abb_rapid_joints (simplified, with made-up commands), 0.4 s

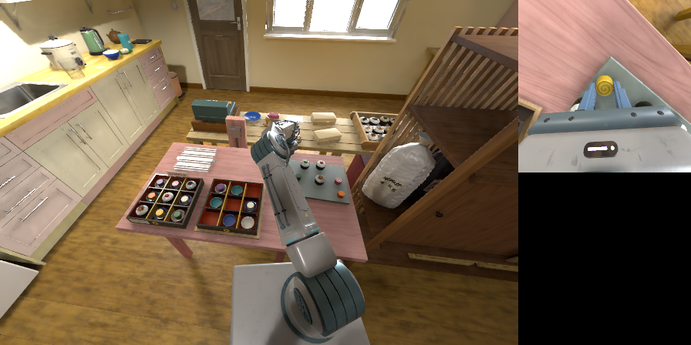R joints -18 74 -49 61 53 66 122, 725 -36 842, 0 1 -100, 49 -87 -1, 32. Torso joints 560. Base. Camera 2 146 1569, 66 -4 -75, -5 -100 0
MoveAbsJ [-18.4,74.0,-49.0,60.9,53.1,65.7,122.2], v10, fine, tool0;
g_MoveTo 31.7;
Set_torso [559.9];
Set_base [0.0,0.0,0.0];

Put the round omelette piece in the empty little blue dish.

MoveAbsJ [-21.5,67.3,-50.4,66.1,50.4,67.8,121.7], v200, fine, tool0;
g_MoveTo 31.5;
